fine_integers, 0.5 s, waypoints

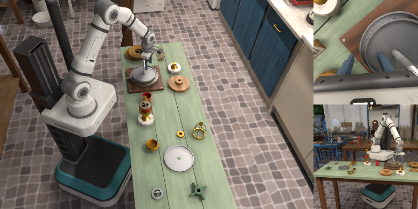R 245 479 67, 0 1 -100, 0 -100 -1, 60. Base. Camera 786 -715 1239, -24 59 -77, 92 38 1
24453,47920,6737,-31325,34,-13,5975,0,0,0

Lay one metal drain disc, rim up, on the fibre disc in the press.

24355,47972,8413,-31328,22,-10,7035,-1,0,0
